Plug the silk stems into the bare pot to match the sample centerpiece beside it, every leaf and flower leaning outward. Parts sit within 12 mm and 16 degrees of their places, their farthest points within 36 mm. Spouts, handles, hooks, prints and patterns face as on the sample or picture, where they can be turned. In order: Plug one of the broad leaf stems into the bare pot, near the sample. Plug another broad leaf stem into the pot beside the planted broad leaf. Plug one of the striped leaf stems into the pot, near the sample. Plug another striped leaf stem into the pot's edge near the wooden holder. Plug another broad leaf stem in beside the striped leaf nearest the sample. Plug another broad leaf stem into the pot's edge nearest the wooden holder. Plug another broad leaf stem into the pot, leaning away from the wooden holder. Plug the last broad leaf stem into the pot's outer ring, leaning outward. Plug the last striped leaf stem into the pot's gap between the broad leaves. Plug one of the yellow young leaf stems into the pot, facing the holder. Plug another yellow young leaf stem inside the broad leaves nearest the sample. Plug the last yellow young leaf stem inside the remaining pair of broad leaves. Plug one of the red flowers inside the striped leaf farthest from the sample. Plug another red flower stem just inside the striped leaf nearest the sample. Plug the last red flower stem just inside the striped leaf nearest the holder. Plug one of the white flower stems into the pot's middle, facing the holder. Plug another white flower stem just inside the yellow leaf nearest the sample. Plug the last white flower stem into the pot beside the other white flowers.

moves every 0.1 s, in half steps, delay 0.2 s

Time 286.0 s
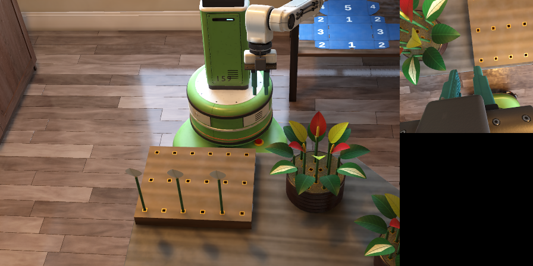C544 R515814609496594466400498507024e565780694

B501501500
B507504500
B515510500
B522516500
B528520500
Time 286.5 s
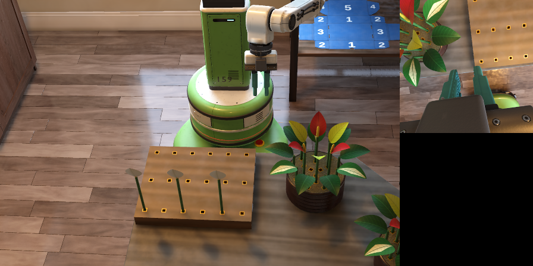C544 R516814607496594465400498507024e565780693

B532522500
B534523500
B534523500
B530521501
B525518501
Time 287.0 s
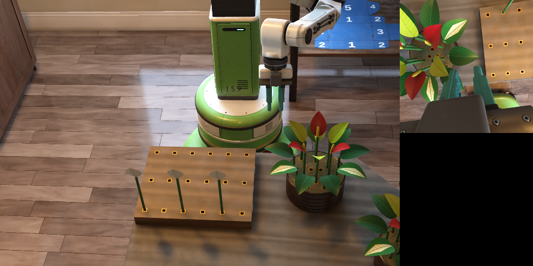C544 R525814589496594466400498507024e574780675

B518513500
B510506500
hold
hold
hold
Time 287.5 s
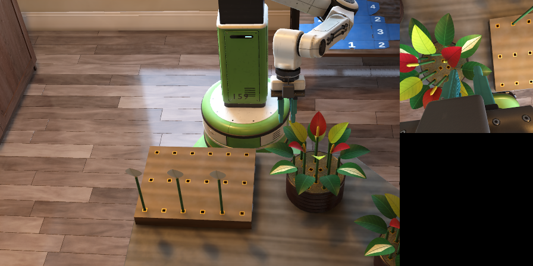C544 R532814577496594466400498507024e581780662

hold
hold
R477502500498500501503
R453506499497500499500
R432510498496500500500
R417512497496502500500
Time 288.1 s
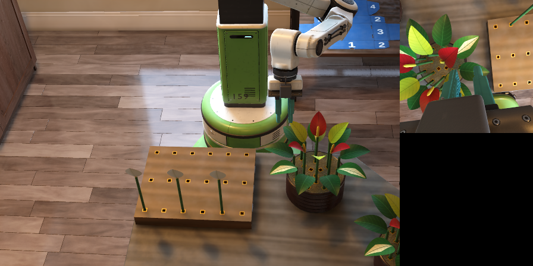C544 R528815578496594465400498507024e581781662

R405514495493502500500
R396514495493502500500
R391514496491500501500e457532417
R390516494491500501500
R389516495491502501500
